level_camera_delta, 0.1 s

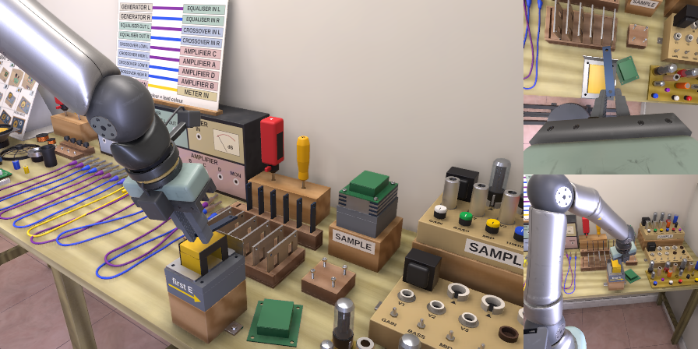R -104 348 564, 29 92 26, 87 -15 -46, 15. Camera 539, -1 41 91, 100 3 0

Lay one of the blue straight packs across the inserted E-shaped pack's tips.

R496523473514510503486
